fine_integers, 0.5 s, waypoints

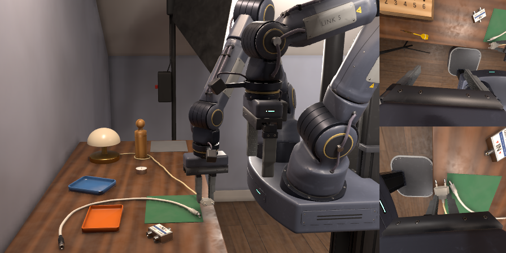R 329 86 43, 0 0 -100, 99 12 0, 21. L 261 361 240, 0 0 -100, 0 -100 0, 110. Base. Camera 461 1093 490, -9 -97 -24, -100 9 0
32880,8632,4342,20820,23505,-27,2084,26131,36149,23954,31398,-1,-32,11000,0,0,0

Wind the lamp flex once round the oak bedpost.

32563,9867,4400,20975,23385,-19,27,26123,36135,23963,31411,-1,-31,11000,16,17,1
